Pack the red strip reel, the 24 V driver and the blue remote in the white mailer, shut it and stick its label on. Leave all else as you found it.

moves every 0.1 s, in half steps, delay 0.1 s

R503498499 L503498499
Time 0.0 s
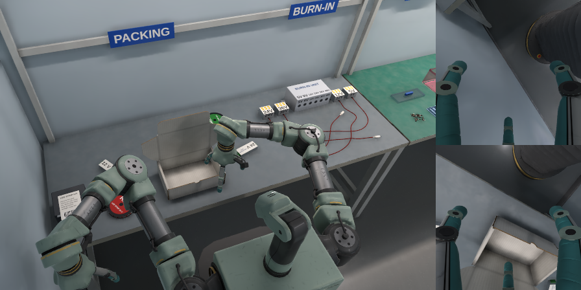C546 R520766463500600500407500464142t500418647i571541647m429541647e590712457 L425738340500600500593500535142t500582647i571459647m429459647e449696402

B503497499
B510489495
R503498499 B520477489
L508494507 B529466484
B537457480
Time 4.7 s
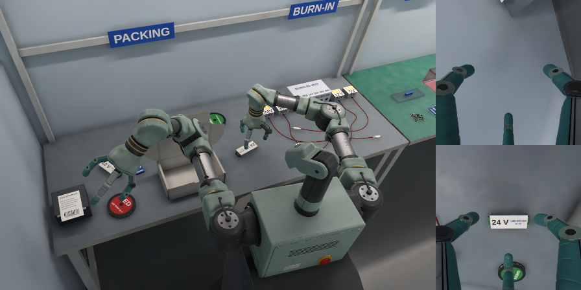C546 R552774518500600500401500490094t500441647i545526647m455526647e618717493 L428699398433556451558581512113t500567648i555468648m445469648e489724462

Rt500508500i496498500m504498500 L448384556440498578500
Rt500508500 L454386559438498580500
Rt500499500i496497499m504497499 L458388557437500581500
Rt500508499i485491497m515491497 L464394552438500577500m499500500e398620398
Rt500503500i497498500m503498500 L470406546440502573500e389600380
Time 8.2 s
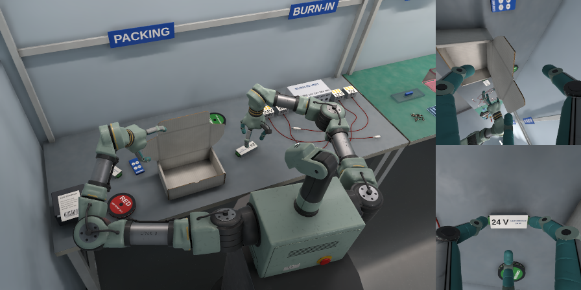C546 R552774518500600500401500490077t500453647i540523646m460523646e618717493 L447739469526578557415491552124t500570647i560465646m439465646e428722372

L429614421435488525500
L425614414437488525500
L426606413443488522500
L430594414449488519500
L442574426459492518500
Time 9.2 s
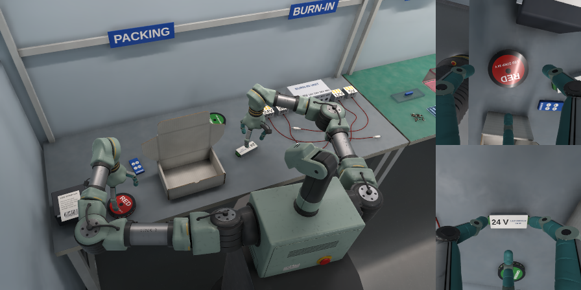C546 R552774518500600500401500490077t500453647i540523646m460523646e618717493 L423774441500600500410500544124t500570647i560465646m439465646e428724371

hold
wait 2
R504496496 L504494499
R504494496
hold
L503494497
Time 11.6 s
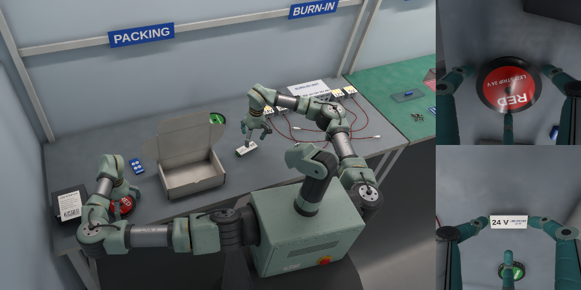C546 R552774518500600500401500490077t500453647i540523646m460523646e619716493 L423795442500600500410500544116t500566647i557467646m443467647e428728371

Lt500496500i495503500m505503500
Lt500503501i495503501m504503501
Lt500498501i488507501m511507501
Lt500491501i482510500m518510500
Lt500488500i482510499m519509499
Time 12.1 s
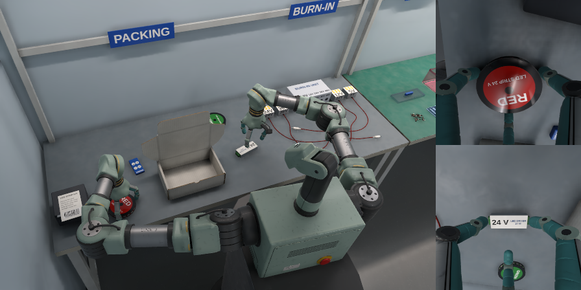C546 R552773518500600500401500490077t500453647i540523646m460523646e619716493 L423795442500600500410500544104t500563647i551472647m448472647e428728371

L501482499t500488500i482509499
L501458499
L501422499
L504392499
L514378506
L535382519500498500500
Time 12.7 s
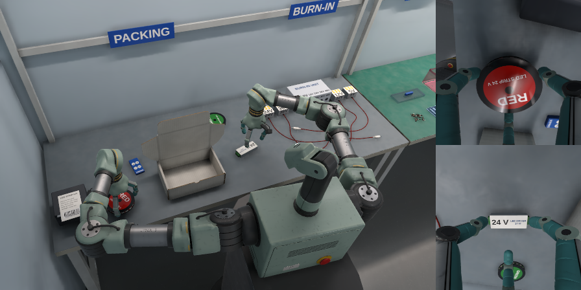C546 R552773518500600500401500490077t500453647i540523646m460523646e619716493 L423782442500600500410500544104t500562647i551472647m448471647e428725371

L562408538500494500500
L587444555500492500500
L604476566500492500500
L612494572500492500500
L615500572500490500500
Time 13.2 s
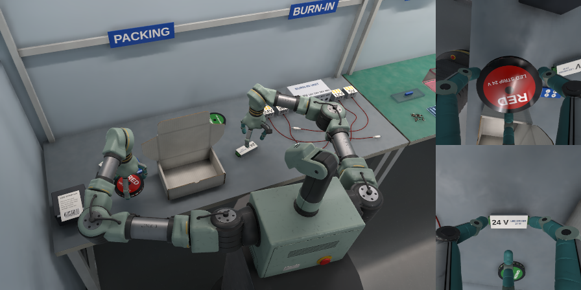C546 R552774518500600500401500490077t500453647i540523646m460523646e619716493 L438768451500600500408500540104t500562647i551472647m448471647e429726385

L616500574500490500500
L615502572500490500500e525512609
L615500572500492500500i482510499m517509499e530502608
L614502571500492500500e535494608
L611500571501492499500e541494605
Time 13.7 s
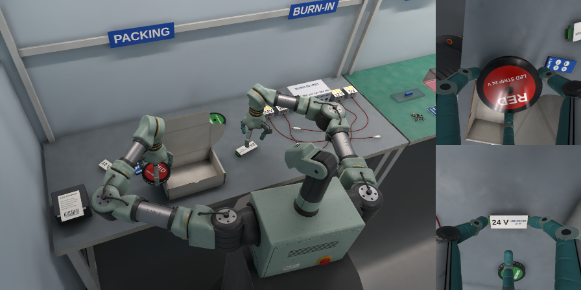C546 R552774518500600500401500490077t500453647i540523646m460523646e619717493 L461769466500600500406500534104t500562647i551472647m448471647e434728407

L598500561501492499500
L576498546
L551498529500496500500
hold
hold
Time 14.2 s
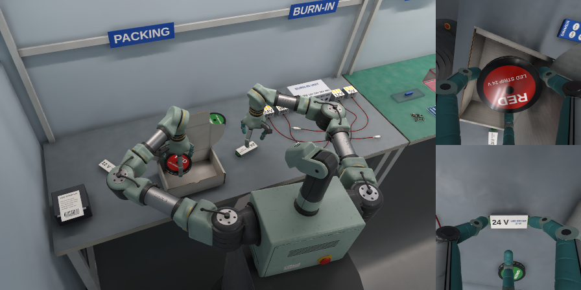C546 R552774518500600500401500490077t500453647i540523646m460523646e619716493 L478770477500600500404500530104t500562647i551472647m448471647e440728421

hold
hold
L504524499
L507552499
L507580496
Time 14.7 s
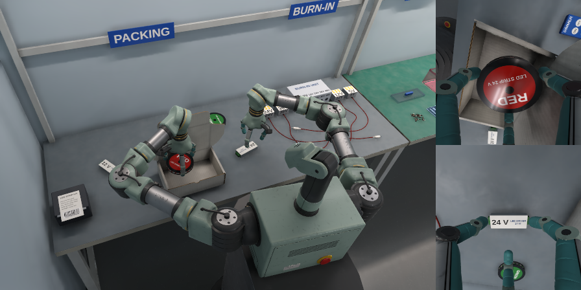C546 R552773518500600500401500490077t500453647i540523646m460523646e619716493 L479773478500600500404500529104t500562647i551472647m448471647e441730421

L504588496
L503582497
L501570499
L501554499
L501542499t500492501i487508500m513507500
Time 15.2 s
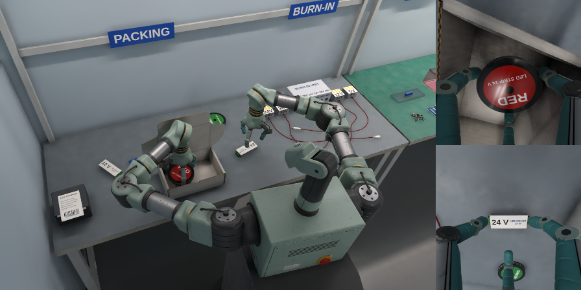C546 R552774518500600500401500490077t500453647i540523646m460523646e619716493 L479790477500600500404500529104t500562647i551472647m448471647e441741419

L501526499t500497500i496503500m504502500
Lt500501500i501500500m499500500
Lt500502500i502498500m498499500
Lt500503500i502498500m497498500
Lt500504500i503498500m497498500
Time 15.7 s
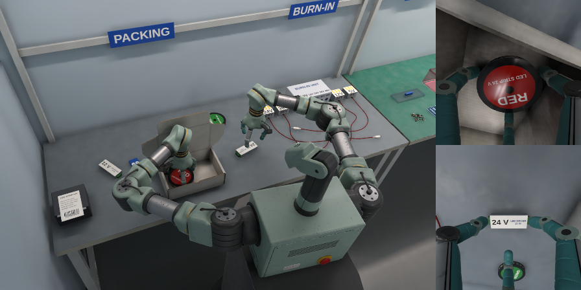C546 R552773518500600500401500490077t500453647i540523646m460523646e619716493 L479793477500600500404500529109t500565647i554471647m446470647e442743418

L503496497i504496500m496497500
Lt500501500m497497500
hold
hold
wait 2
R501528499 L503468500
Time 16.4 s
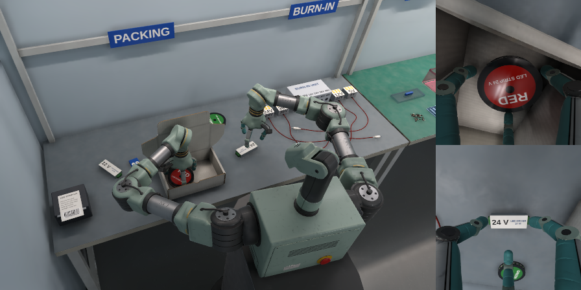C546 R552774518500600500401500490077t500453647i540523646m460523646e619716493 L479793477500600500404500529117t500567647i557467647m442467647e442743418

R501560499 L501436499
R501590499 L501396499
R501594499 L496376493t500494500i497502500m503502500
R501582499 L471380478500502500500t500487500i490505500m510506500
R501564499 L441402460500504500500i490505500
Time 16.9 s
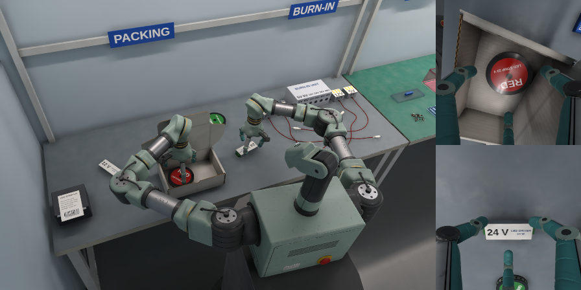C546 R552789518500600500401500490077t500453647i540523646m460523646e618727493 L478775477500600500404500529109t500562647i555469647m445469647e440731419

R501538499 L410440439500506500500i490505500m510505500
R501516496 L392470426500508500500t500496500i490506500m510505500
L384490421500508500500i496503500m504502500
L381496423500508500500t500495500i496503500m504502500
L378498435499508501500t500493500i497502500m503502500
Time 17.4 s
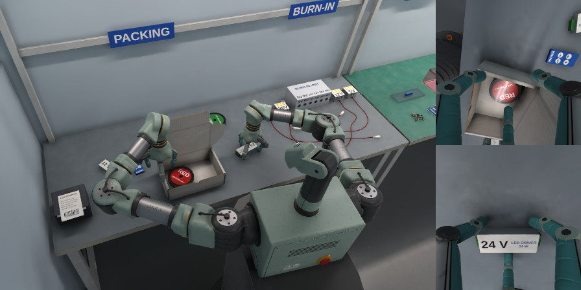C546 R552794518500600500401500490077t500453647i540523646m460523646e618730493 L456768463500600500406500534085t500552647i543475647m457475647e431724398

L373496453499510501500t500500499i494504499m506504499
L369496485499510501500t500498500i498501500m502501500
L367496518500508500500t500496499i496502499m504502499
L368498542501508501500t500490499i491505499m508505499
L378500558500508503500t500498500i501499500m499499500
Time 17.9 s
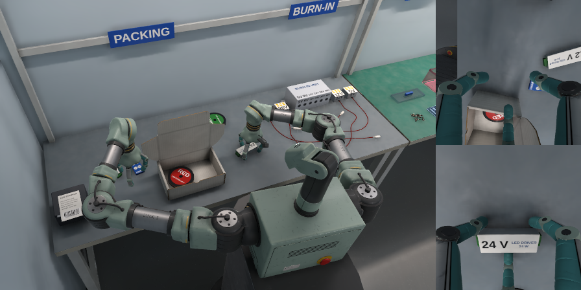C546 R552794518500600500401500490077t500453647i540523646m460523646e618730493 L428768461501600500408501540071t500545646i537479646m463479646e429722391

L415504579500510503500
L462510598500510503500
L518518611500510503500
L555520611501510501500
L569520594
